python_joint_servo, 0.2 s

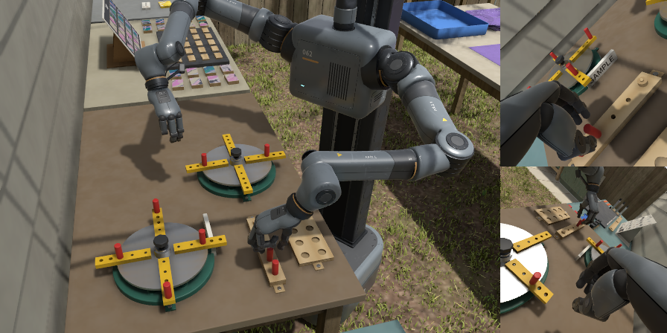R joints 97 92 -95 113 128 -48 -39, 541 -241 170, 0 0 -100, 42 91 0, 15, tips 16 31 124, 25 63 125, 6 62 125, -13 41 67. L joints 46 60 -44 99 80 -58 -10, 631 186 69, -1 0 -100, -64 77 1, 29, tips 17 -24 123, 26 -69 125, 6 -69 125, -13 -40 67. Torso joints 566. Base. Camera 1271 654 871, -62 -52 -58, -64 77 0
right.servo_j([1.686, 1.609, -1.667, 1.973, 2.236, -0.840, -0.676])
right.gripper.move(0.015)
right.move_thumb(0.016, 0.031, 0.124)
right.move_index(0.025, 0.063, 0.125)
right.move_middle(0.006, 0.062, 0.125)
right.move_ring(-0.013, 0.041, 0.067)
left.servo_j([0.802, 1.041, -0.766, 1.725, 1.390, -1.018, -0.173])
left.gripper.move(0.029)
left.move_thumb(0.017, -0.024, 0.123)
left.move_index(0.026, -0.069, 0.125)
left.move_middle(0.006, -0.069, 0.125)
left.move_ring(-0.013, -0.040, 0.067)
torso.move(0.566)
base.move(0.000, 0.000, 0.000)

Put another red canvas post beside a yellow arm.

right.servo_j([1.686, 1.611, -1.667, 1.974, 2.236, -0.839, -0.675])
left.servo_j([0.787, 1.030, -0.775, 1.716, 1.376, -0.999, -0.180])
left.gripper.move(0.021)
left.move_thumb(0.017, -0.028, 0.123)
left.move_index(0.026, -0.064, 0.125)
left.move_middle(0.006, -0.063, 0.125)
